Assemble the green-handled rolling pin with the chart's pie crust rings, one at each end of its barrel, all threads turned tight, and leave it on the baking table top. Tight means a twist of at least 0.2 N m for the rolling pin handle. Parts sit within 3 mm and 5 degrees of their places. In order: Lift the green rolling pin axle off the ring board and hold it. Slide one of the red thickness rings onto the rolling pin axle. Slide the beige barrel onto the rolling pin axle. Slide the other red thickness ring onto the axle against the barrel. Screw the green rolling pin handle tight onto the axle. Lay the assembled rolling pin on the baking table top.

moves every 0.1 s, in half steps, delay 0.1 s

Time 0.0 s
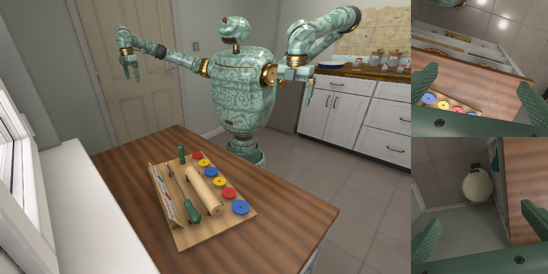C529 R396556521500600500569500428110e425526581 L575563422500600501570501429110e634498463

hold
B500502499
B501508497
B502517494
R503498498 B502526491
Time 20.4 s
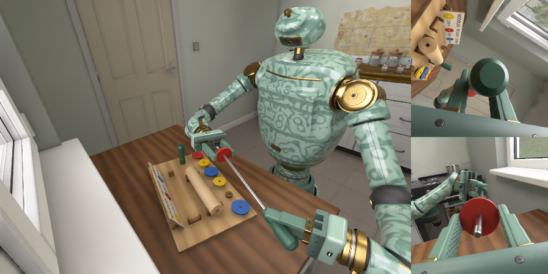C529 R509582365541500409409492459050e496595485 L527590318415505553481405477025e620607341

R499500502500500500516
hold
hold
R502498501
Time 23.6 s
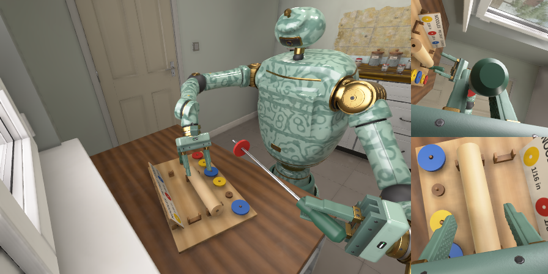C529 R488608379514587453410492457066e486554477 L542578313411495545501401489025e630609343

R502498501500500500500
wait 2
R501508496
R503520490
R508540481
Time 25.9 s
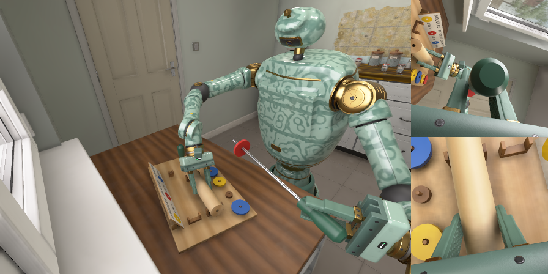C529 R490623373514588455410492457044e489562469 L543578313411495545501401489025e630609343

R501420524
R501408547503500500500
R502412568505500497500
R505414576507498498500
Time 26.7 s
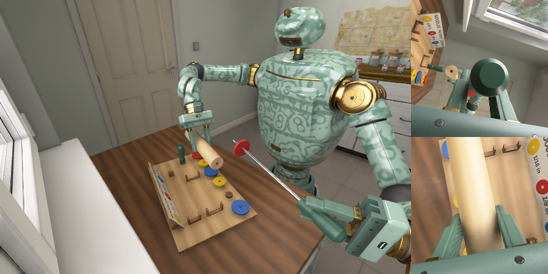C529 R493590393515590459410495456044e484541488 L543578313411495545501401489025e630609343

R543418517507498498500
R537442504506498499500
R523466500504500498500
R511482499501500498500
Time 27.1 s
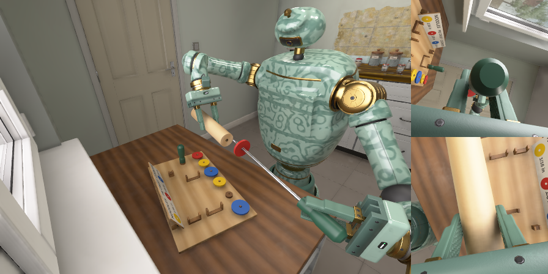C529 R500574398517592464411498455044e486531490 L543578313411495545501401489025e630609343

R506490499
R504494501
hold
hold
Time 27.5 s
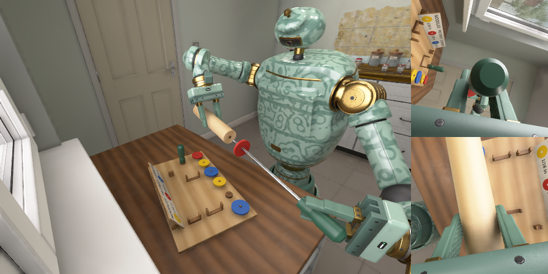C529 R502572398517592464411499455044e486530489 L543578313411495545501401489025e630609343

hold
R504498495
R509500489500502500500
R511500486
R511500486
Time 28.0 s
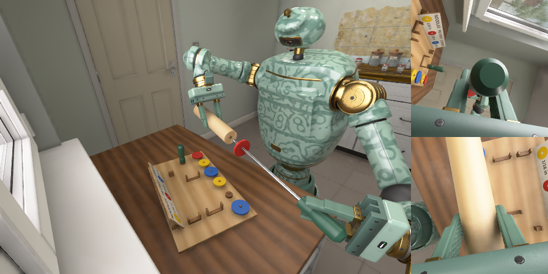C529 R502572397517592464411499455044e487530488 L543578313411495545501401489025e630609343

R508498486
R507498488
R506498489
R506498489
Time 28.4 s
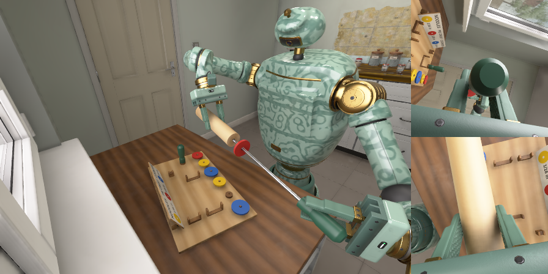C529 R504572393517592464410499456044e487530484 L543578313411495545501401489025e630609343

hold
R503498500
hold
R502498501
R503498500 L500498503
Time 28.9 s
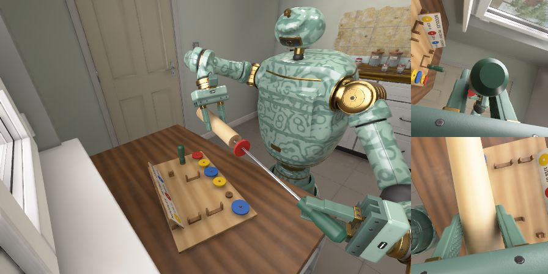C529 R505572392517592464410499456044e488530483 L543578313411495545501401489025e630609343

R508500491 L496498512
R513500477 L490496525
R520502462 L483494540
R526502452 L476494552
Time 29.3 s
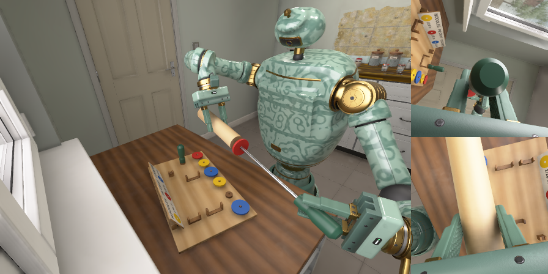C529 R506573389517592464410500456044e488530480 L541578316411495545501401489025e629610344

R528504446 L473492556
R530504444 L474492558
R528502446 L475492557
R527502447 L475492557
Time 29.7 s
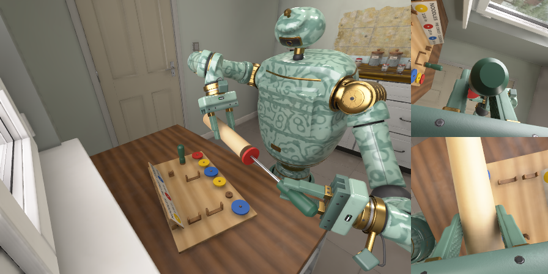C529 R512574378517592465410500455044e493530469 L536577327411495545501401489025e628614348

R524502455 L480494548
R519500467 L484496536
R512498479 L491496524
R507498488 L496496515
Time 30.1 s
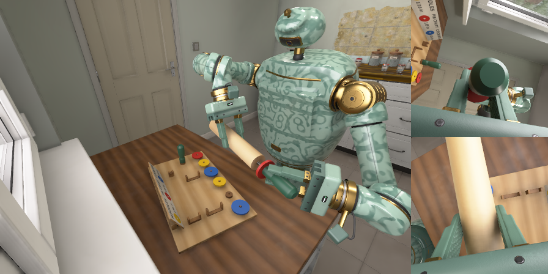C529 R517575368517592465410499456044e498531459 L531576337411494545501401489025e626617352

R505498494 L498498509
R503498500
hold
hold
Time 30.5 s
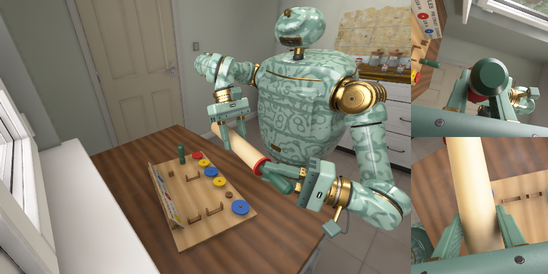C529 R518575366517592464410499456044e499531457 L530575339411494545501401489025e625618353

R502498501500500500520
hold
hold
hold
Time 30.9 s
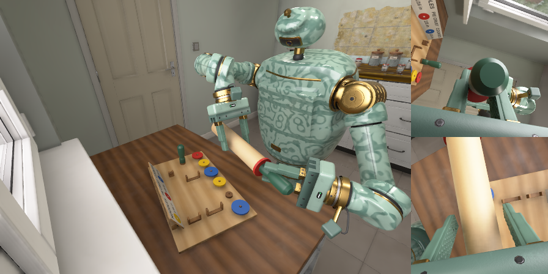C529 R518575366517592464410499456064e499531457 L530576339411495545500400490025e625617353

R500498503
R498488506
R496472512
R491448524
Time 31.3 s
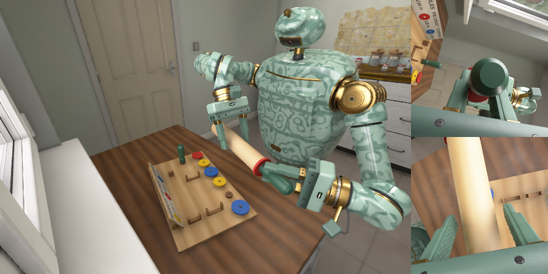C529 R517573367517592464410499456064e499531458 L530576339411495545500400490025e625617353

R484432539503498503500 L503498503
R471442564512496507500 L510506500505498504500
R459466585523492513500 L517514501509496505500
R451494599529490518500 L521518499511494506500
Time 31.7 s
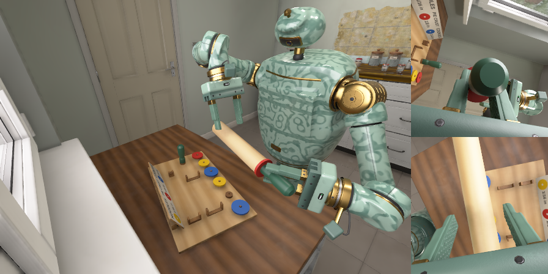C529 R512562377514594470411498454064e498523464 L531577338410494544501401489025e626618354

R449516605531490519500 L521520499512494507500
R448538602532490521500 L521520499512494507500
R449554598531490519500 L521518499511494506500
R456570590529490518500 L520518498511496506500
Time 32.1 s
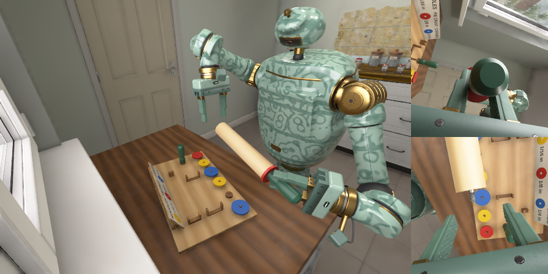C529 R501566398502600491415497447064e497516474 L536582338409487539506402482025e629622361

R460580581527492517500 L518516499509496505500
R464588574526492516500 L517516498508496506500
R467590566524492514500 L516514500508496506500
R470594560520492513500 L514512498509496505500
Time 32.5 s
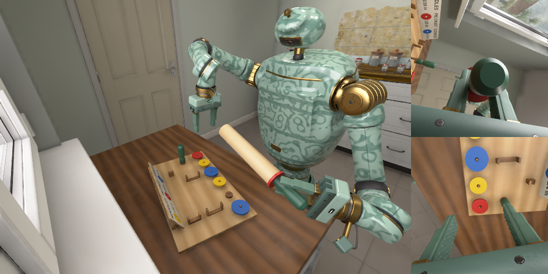C529 R493584415490599510419498441064e493518481 L540586337408482536510403477025e632625368

R472594557518494512500 L513510500507496503500
R476588552517494511500 L513510500506498505500
R479578542515496510500 L512510502506498505500
R486556530512496507500 L508506499
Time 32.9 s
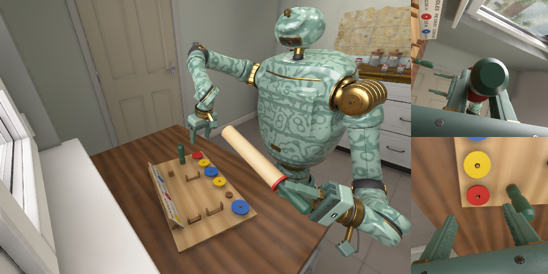C529 R487603427481596522422499437064e490524482 L543589337408479533512404473025e633626372

R493532518506498505500 L506502499505498504500
R498514509
R499506504502500501500
hold
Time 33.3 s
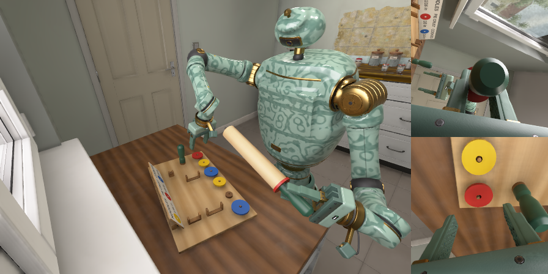C529 R485610430478594526423500436064e489528481 L543590337408477531514405471025e634627375

hold
hold
R499508504
R497520507
R491538511
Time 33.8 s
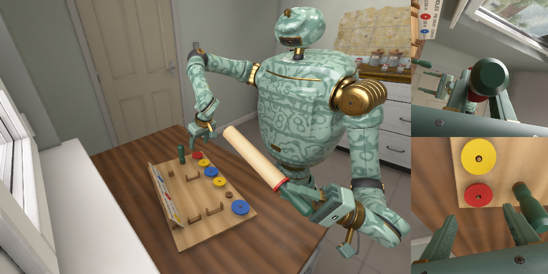C529 R485611430478594527423500436064e489529480 L543590337408477531514405472025e634627375

R489550514
R491550511
R497542507
R500532503
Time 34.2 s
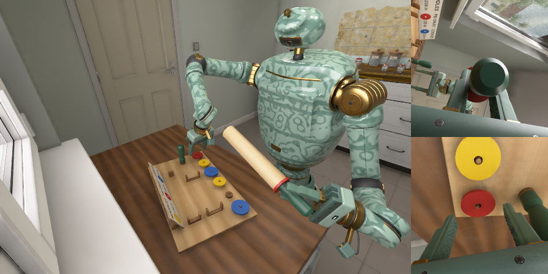C529 R483620432478594527423500436064e487534481 L543590337408477531514405471025e634627375

R500522500500500503500
R500512500
R502502501500500500500
hold
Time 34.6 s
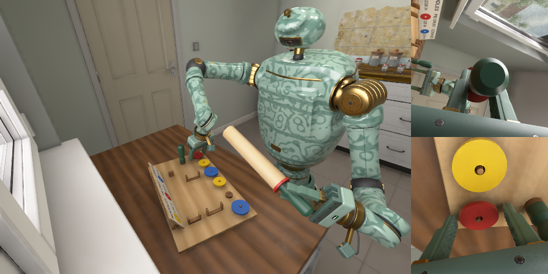C529 R483626433477593527423500436064e487538479 L543590337408477531514405472025e634627375

hold
R500500500500500500460
R500500500500500500460
R502498501500500500460
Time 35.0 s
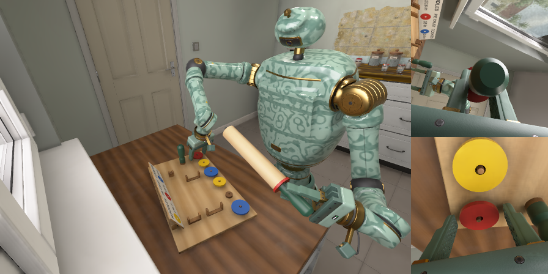C529 R483626433478594527423500436064e486538480 L543590337408477531514405472025e634627375

R502498501500500500490
R502496501500500500490
R500488500500500500490
R500472500
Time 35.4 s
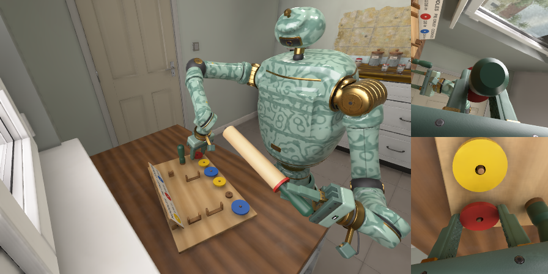C529 R483625433478594527423500436050e486538479 L543590337408477531514405471025e634627375

R501448498496500499500
R507432495491500495500
R511432486485500490500
R515442478477500484500
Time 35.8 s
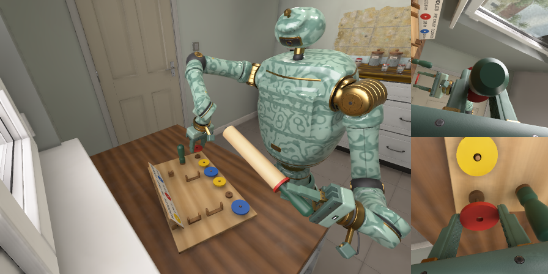C529 R484614432480595523423499436050e487532483 L543590337408477531514405472025e634627375

R517450473471498482500
R520452472469498481500
R522452469469500481500
R522450466468500479500
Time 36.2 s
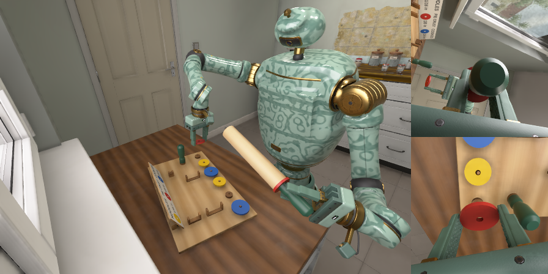C529 R487604426493600502423496436050e486530493 L543590337408477531514405472025e634627375

R522450466468498479500
R523452465468498479500
R524452463468500479500
R526452462468500479500
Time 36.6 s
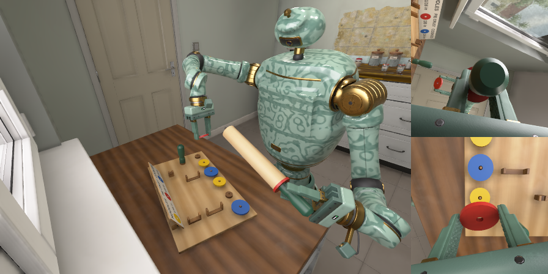C529 R492593418508598479423492437050e484533501 L543590337408477531514405472025e634627375

R528452459468500479500
R529452457468500479500
R531452455468498479500
R532454454468498479500
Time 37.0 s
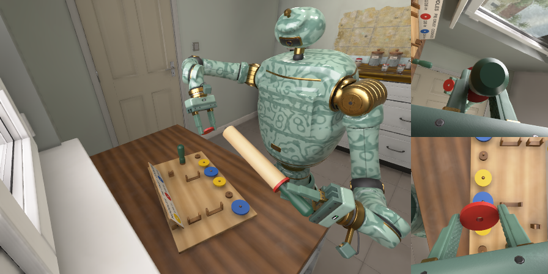C529 R498583409522588457422490439050e483537504 L543590337408477531514405472025e634627375

R532454451468500479500
R533456449469500481500
R533458452470500483500
R531464458473500483500
